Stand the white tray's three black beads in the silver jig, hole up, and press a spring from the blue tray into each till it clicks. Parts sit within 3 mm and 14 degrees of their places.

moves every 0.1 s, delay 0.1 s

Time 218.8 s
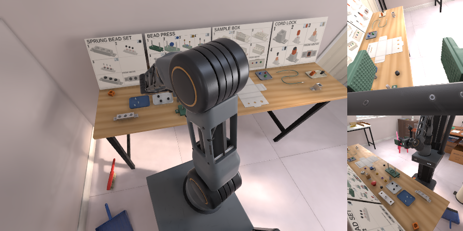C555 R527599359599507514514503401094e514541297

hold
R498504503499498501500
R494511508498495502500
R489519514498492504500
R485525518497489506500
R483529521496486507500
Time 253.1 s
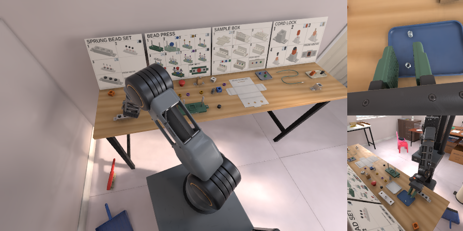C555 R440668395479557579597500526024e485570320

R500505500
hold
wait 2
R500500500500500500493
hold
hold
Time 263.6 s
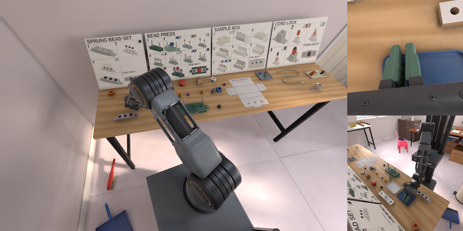C555 R439670408479558579597500526007e485577327

hold
R500493500
R500485498
R500480488498500500500
R499479476496500499500
R498481464494500498500
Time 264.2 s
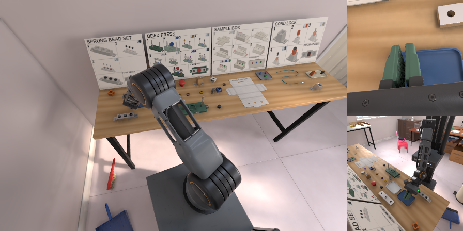C555 R439664405479559578597500526007e486573324

R498487455492500498500
R498494453492500498500
R498500456492500498500
R499505464492500498500
R500508473494500498500
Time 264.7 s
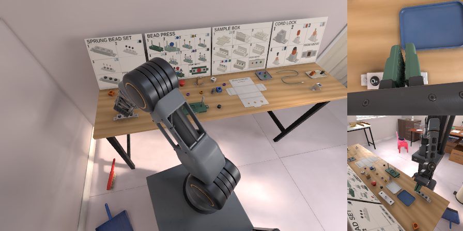C555 R438659382481570569597501526007e488560312

R500510486496500498500
R500510495
R500508500
R500504500
hold
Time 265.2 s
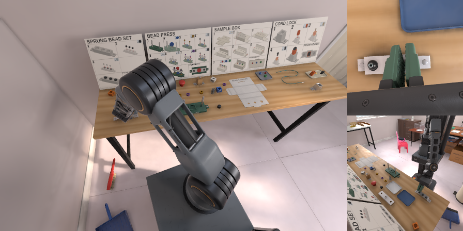C555 R438664377482573566597500526007e486560310

hold
hold
R500502500
R500505501
R500505501
R500504500
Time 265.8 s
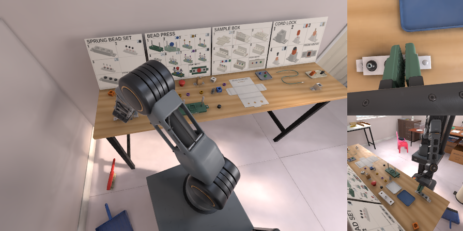C555 R438665377482573566597500526007e486561311

R500503500
R500502501501500500500
R501501501506500502500
R501500499511500503500
R501499497513500503500
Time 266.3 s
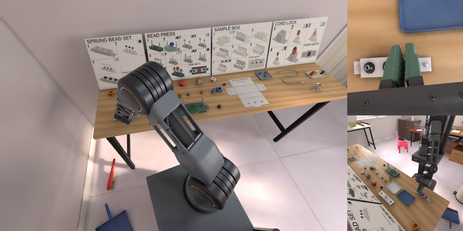C555 R438666377481569570597500526007e485562312

R500499497512500503500
R500500498508500503500
hold
hold
hold
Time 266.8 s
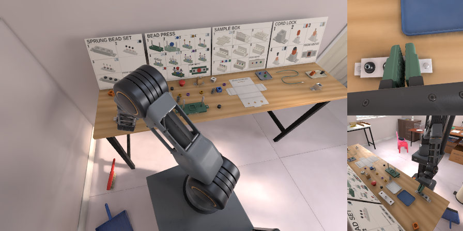C555 R438666376478557579597500526007e482564311

hold
R500500500500500500507
hold
hold
hold
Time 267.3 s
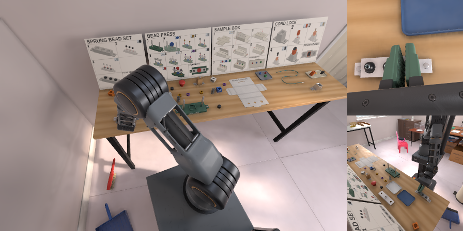C555 R438666376478557579597500526011e482564311

hold
hold
R500498500
R500495500
R500495500500500500495
hold
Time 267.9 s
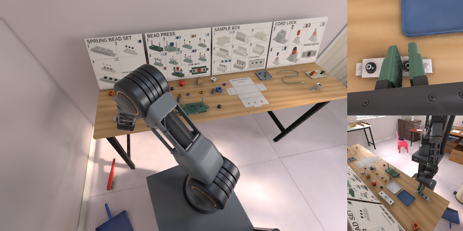C555 R438665376478557579597500526014e482563311

hold
hold
R501500500500500500497
hold
hold
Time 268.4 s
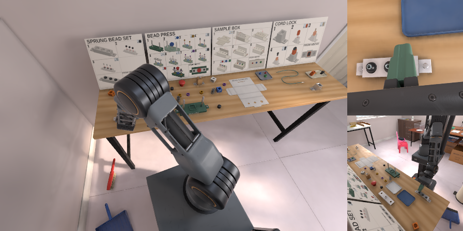C555 R438665376478557579597500526000e483563310

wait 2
R500502500
R500504500
R500504500
R500502500
R500501500
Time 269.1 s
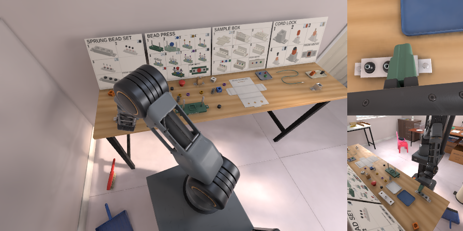C555 R438666376478557579597500526000e482564311

hold
hold
hold
R500495500
R500489499500500500540
R502483493500500500540
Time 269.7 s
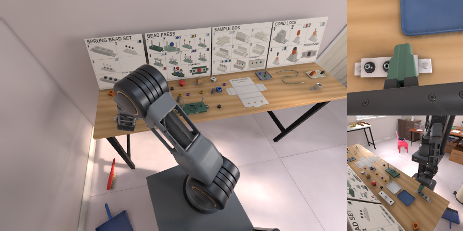C555 R438665376479557579597500526000e482563311

R504480486500500500540
R506477477500500500540
R507476472500500500540
R507483475500500499540
R505491482500500499540
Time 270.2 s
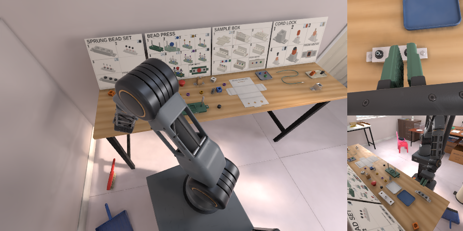C555 R440654366478557579597501526014e488554302

R502497491500500500540
R501499497500500500540
R500500500500500500540
R500500500500500500540
R500500500500500500535
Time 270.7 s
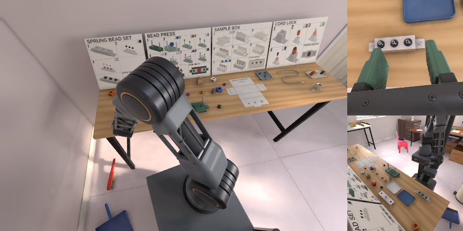C555 R442652361479557579596500526059e490551299

hold
hold
hold
hold
hold
